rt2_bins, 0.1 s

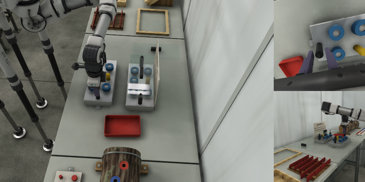R 617 -151 98, 0 0 -100, -32 95 0, 31. Base. Camera 988 -749 968, -18 60 -78, 94 34 4

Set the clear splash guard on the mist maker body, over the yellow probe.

0 126 128 138 128 128 128 184 128 128 128
